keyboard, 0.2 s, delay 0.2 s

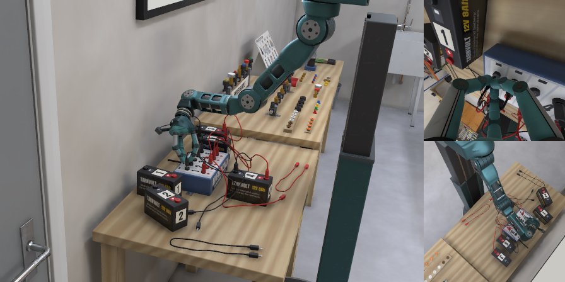R -48 781 1649, 18 85 -50, 64 28 71, 3, tips 0 -14 152, 0 0 148, -13 7 152. Base. Camera 888, 3 39 92, 100 -6 0

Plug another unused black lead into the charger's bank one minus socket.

> d1 r5 s2 i9 e1 j3 z22 thumb 0 -2 -1 index 0 0 -1 middle -1 1 0
